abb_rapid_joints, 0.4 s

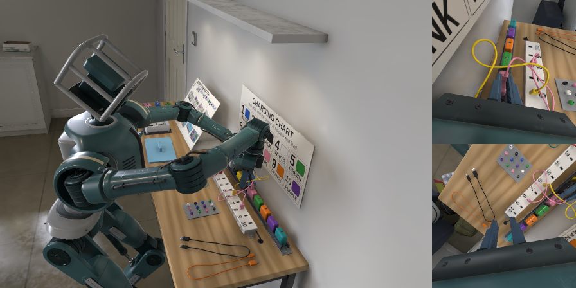R joints 107 10 -95 62 -68 99 -114, 518 -33 241, -12 3 -99, 23 97 0, 26. L joints 75 53 -90 81 -50 39 -70, 581 188 73, 35 -73 -59, -93 -36 -11, 11. Torso joints 307. Base. Camera 404 -983 910, 1 87 -49, 100 3 6
T_ROB_R: MoveAbsJ [107.2,9.8,-95.5,62.1,-67.5,98.6,-113.6], vmax, fine, tool0;
T_ROB_R: g_MoveTo 25.7;
T_ROB_L: MoveAbsJ [74.5,53.0,-89.8,81.4,-49.9,38.9,-70.5], vmax, fine, tool0;
T_ROB_L: g_MoveTo 11.2;
Set_torso [306.9];
Set_base [0.0,0.0,0.0];

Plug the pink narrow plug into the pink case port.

T_ROB_R: MoveAbsJ [107.1,9.7,-95.5,61.7,-67.5,98.7,-113.8], vmax, fine, tool0;
T_ROB_L: MoveAbsJ [73.7,52.2,-90.3,80.5,-50.3,38.8,-70.7], vmax, fine, tool0;
T_ROB_L: g_MoveTo 0.0;
Set_base [0.0,0.1,0.0];
